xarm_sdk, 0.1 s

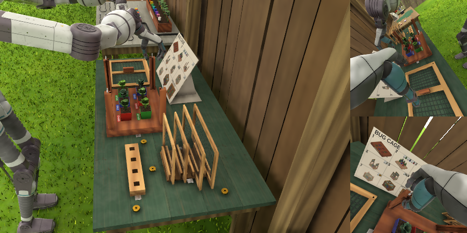R 788 168 239, 1 1 -100, 100 0 1, 44, tips 21 26 153, 34 90 155, 9 90 154. L 642 455 276, 0 0 -100, -17 99 0, 119, tips 22 14 152, 30 -130 154, 6 -130 154. Base. Camera 569 -1377 939, 18 79 -58, 98 -20 3
right.set_servo_cartesian([788.0, 168.4, 238.5, 179.5, -0.4, 89.9])
right.set_gripper_position(313)
right.move_thumb(21.3, 25.6, 153.0)
right.move_index(33.9, 89.8, 154.7)
right.move_middle(8.8, 89.9, 154.3)
left.set_servo_cartesian([641.7, 455.0, 275.9, -180.0, 0.2, -170.3])
left.set_gripper_position(850)
left.move_thumb(21.6, 13.6, 151.9)
left.move_index(29.9, -129.7, 153.6)
left.move_middle(5.8, -130.2, 154.5)
base.move(0.0, 0.0, 0.0)

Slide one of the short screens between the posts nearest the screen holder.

right.set_servo_cartesian([787.8, 157.8, 282.4, 179.6, -0.4, 89.9])
right.set_gripper_position(234)
right.move_thumb(21.3, 32.2, 153.0)
right.move_index(33.9, 82.2, 154.7)
right.move_middle(8.8, 83.4, 154.3)
left.set_servo_cartesian([641.2, 455.0, 276.1, -180.0, 0.2, -170.3])
base.move(0.2, 0.0, 0.0)
